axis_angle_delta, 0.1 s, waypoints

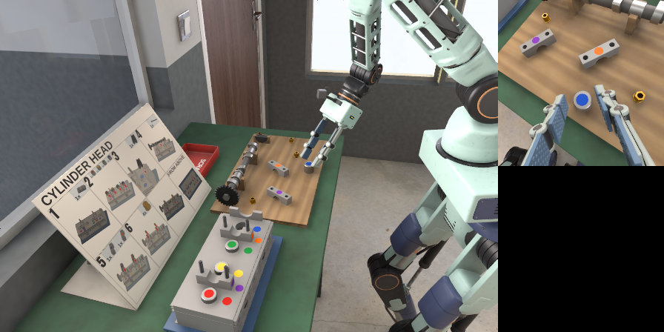R 371 -182 61, 54 27 -80, 45 -89 0, 44. Base. Camera 532 778 688, 2 -83 -56, -100 1 -6

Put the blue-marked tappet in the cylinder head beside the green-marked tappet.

position: 0.4 0.2 -0.6; rotation: -1.00 -0.07 -0.04 0.3
base: 0.0 0.0 0.0
